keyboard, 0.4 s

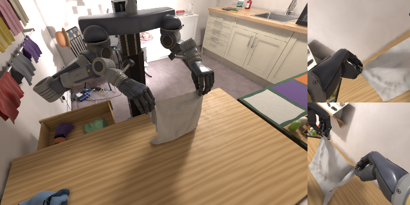R -27 394 407, 42 88 -24, 69 -48 -55, 0, tips 16 43 122, 21 56 125, 4 54 124, -13 52 122, -28 53 109. L 194 397 496, 9 87 -48, -27 48 83, 0, tips 14 -43 123, 21 -55 125, 4 -54 124, -13 -50 122, -28 -52 110. Base. Camera 1449, -2 67 74, 100 3 0

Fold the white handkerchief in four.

R> a6 r36 w9 q5 L> a7 r36 w12 j1
